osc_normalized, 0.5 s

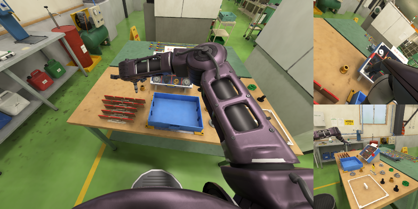R 580 100 212, 10 -2 -99, 98 -17 10, 81, tips 13 -11 103, 20 89 104, 5 90 105, -8 33 56, -18 32 50. Base. Head 0 52. Camera 127 -1 609, 62 0 -79, 0 -100 0

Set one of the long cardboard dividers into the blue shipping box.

[-0.004, -0.009, 0.003, 0.005, -0.001, 0.000, -1.00, 0.000, 0.000, 0.000, 0.000, 0.000, 0.000, 0.000, 0.000, 0.000, 0.000, 0.000, 0.000, 0.000, 0.000, 0.000, 0.036, 0.242, 0.019, 0.000, 0.000]
